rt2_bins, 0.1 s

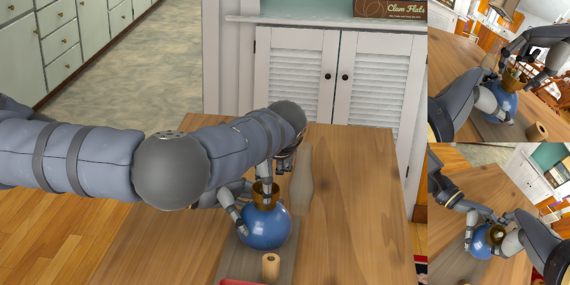R 565 -335 119, -1 0 -100, 64 77 -1, 47, tips 14 15 124, 24 77 125, 6 77 125, -10 43 56, -22 42 51. L 567 -330 59, 23 -91 -35, -97 -20 -13, 96, tips 16 16 122, 22 -95 126, 5 -102 125, -12 -100 122, -26 -92 108. Base. Camera -110 -1003 719, 56 69 -46, 77 -63 0

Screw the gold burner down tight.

0 128 128 128 128 128 122 170 128 128 128 128 128 128 128 128 128 128 128 128 128 128 128 128 128 128 128 128 128 30 128 128 128 128 128 128 128 128 128 128 128 128 128 128 128 128 128 128
